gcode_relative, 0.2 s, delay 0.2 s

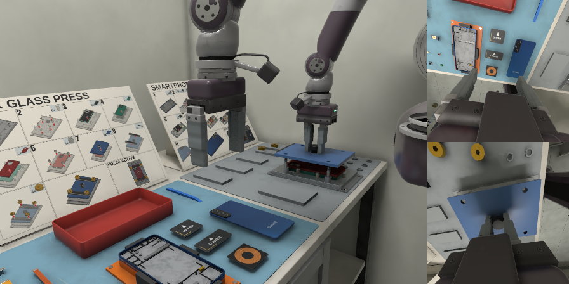R 378 -105 82, 0 1 -100, -100 -1 0, 25. L 369 308 174, 1 0 -100, 2 -100 0, 88. Base. Camera 38 686 322, 65 -72 -25, -75 -66 -4

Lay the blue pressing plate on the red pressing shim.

T1 G91 G1 X-0.2 Y0.7 Z-7.1 A0.0 B0.0 C0.0 S0.1
